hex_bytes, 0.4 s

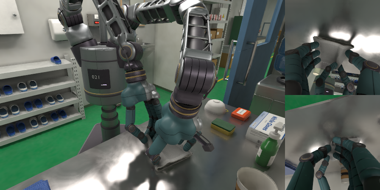R 24 441 551, 19 94 -27, 87 -4 50, 8, tips 0 -19 232, 37 13 234, 0 18 236, -37 14 234. L 104 447 482, -6 94 33, -78 16 -60, 103, tips 0 67 232, 37 -65 234, 0 -64 234, -37 -65 234. Camera 493, 0 42 91, 100 -1 0

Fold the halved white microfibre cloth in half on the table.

8027EB80D71282F856FFF8008008008008008008008008008008008007FC7F97DA8008008007B5800800800800800800800800800800800800
